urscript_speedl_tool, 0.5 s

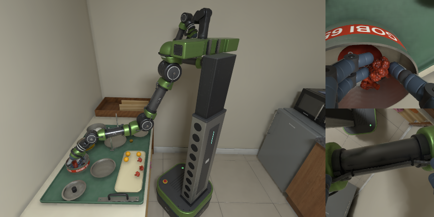R 237 183 1382, 0 100 0, -66 0 75, 126, tips 0 -75 146, 12 74 147, -12 74 147. L -538 829 722, -33 94 1, -64 -21 -74, 21, tips 0 20 146, 12 -17 147, -12 -21 148. Base. Camera 1697, 2 48 88, 100 -3 0

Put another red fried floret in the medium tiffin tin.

speedl(in_tool([0.000, 0.000, 0.000, 0.00, 0.00, 0.00]), a=5) # right
rq_move(0) # right
set_thumb([0.000, 0.000, 0.000]) # right
set_index([0.000, 0.000, 0.000]) # right
set_middle([0.000, 0.000, 0.000]) # right
speedl(in_tool([0.022, -0.014, -0.125, -0.01, 0.06, -0.23]), a=5) # left
rq_move(191) # left
set_thumb([0.000, 0.010, -0.002]) # left
set_index([0.000, -0.008, 0.000]) # left
set_middle([0.000, -0.006, -0.002]) # left
set_base([0.000, 0.000, 0.000])
